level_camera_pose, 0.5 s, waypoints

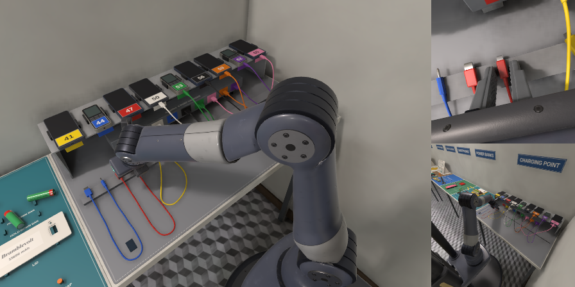R -250 574 453, -33 85 41, 78 0 63, 20. Base. Camera 597, -2 73 68, 100 2 0
R438643363467585541578500563020 B500500500

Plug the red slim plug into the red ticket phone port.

R437644363467585540578501563000
